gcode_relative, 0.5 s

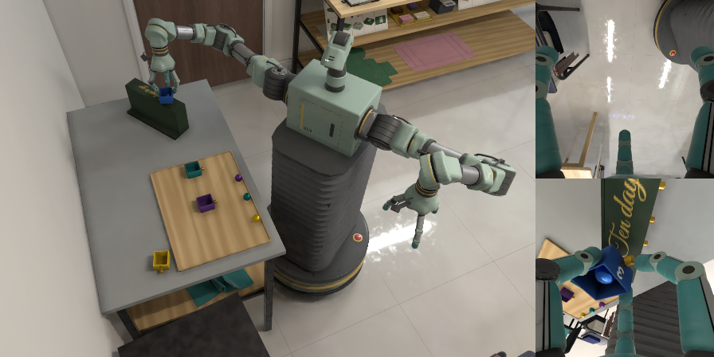R 185 -652 194, 17 14 -97, -91 39 -11, 44, tips 0 -37 147, 18 10 144, -28 18 147. L 299 427 310, 0 0 -100, 0 -100 0, 142, tips 0 82 147, 71 -41 147, -71 -41 147. Base. Camera 1170 497 1467, -52 -34 -79, -56 83 1

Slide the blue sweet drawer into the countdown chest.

T1 G91 G1 X-90.2 Y-90.4 Z-14.9 A0.3 B-0.3 C-21.6 S29.3
